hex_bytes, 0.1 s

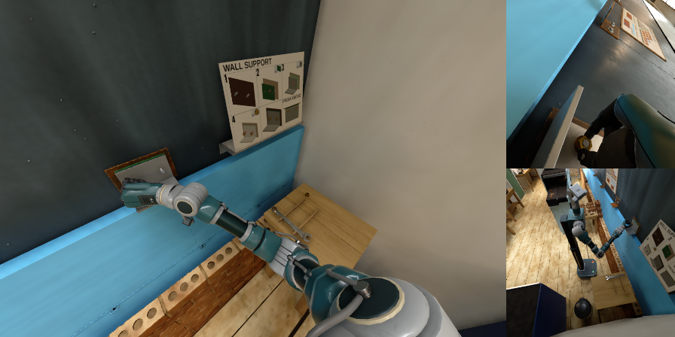R -373 386 379, -66 9 75, -75 -10 -65, 5, tips 14 31 124, 16 59 126, 6 44 65, -10 41 57, -21 40 52. Base. Head -32 40. Camera 1542, 0 65 76, 100 0 0

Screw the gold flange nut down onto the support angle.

7FB7FF7FD7F6800A85FFF800800800800800800800800800800800800800800800800800800800800
